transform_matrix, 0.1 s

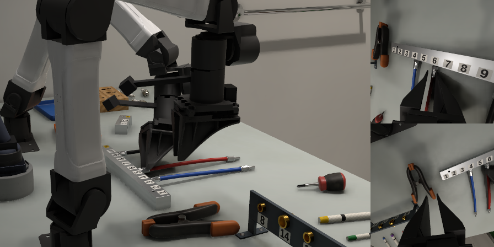R 267 -210 920, -2 0 -100, 8 100 0, 21. L 272 -19 825, -20 -52 -83, -10 86 -51, 19. Camera -97 -1124 1278, 36 88 -30, 93 -37 2
right matrix: -0.997 0.079 -0.017 0.267 0.079 0.997 0.001 -0.210 0.017 0.000 -1.000 0.920; gripper: 0.021
left matrix: -0.975 -0.102 -0.196 0.272 0.015 0.856 -0.517 -0.019 0.220 -0.507 -0.833 0.825; gripper: 0.019

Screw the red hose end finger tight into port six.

right matrix: -0.997 0.078 -0.018 0.266 0.078 0.997 0.001 -0.210 0.018 -0.001 -1.000 0.919
left matrix: -0.964 -0.124 -0.236 0.272 -0.064 0.967 -0.246 -0.022 0.258 -0.222 -0.940 0.826
